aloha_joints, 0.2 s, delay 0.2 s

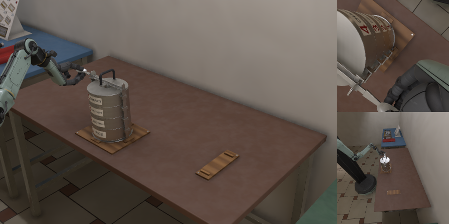R joints -71 10 105 -26 -78 -153, 407 510 246, 78 60 -16, -7 -17 -98, 2, tips 20 47 147, 30 70 149, 8 68 149, -13 51 67. Torso joints 753. Base. Camera 547 -1231 999, 12 86 -49, 99 -14 -2
[-1.230, 0.171, 1.833, -0.446, -1.369, -2.675, 0.02, 0.020, 0.047, 0.147, 0.030, 0.070, 0.149, 0.008, 0.068, 0.149, -0.013, 0.051, 0.067, 0.753, 0.000, 0.000, 0.000]

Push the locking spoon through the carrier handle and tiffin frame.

[-1.214, 0.163, 1.848, -0.428, -1.374, -2.690, 0.00, 0.020, 0.057, 0.143, 0.029, 0.066, 0.148, 0.008, 0.063, 0.148, -0.013, 0.051, 0.067, 0.753, 0.000, 0.000, 0.000]
